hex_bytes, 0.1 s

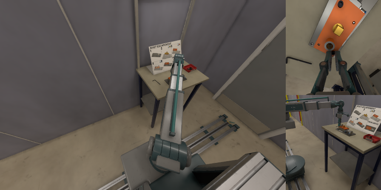R 298 644 744, 0 100 0, 86 0 -51, 8. Base. Camera 1558, 0 77 64, 100 0 0

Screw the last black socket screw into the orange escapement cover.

8087ED8007FE800AA3F0B800800800
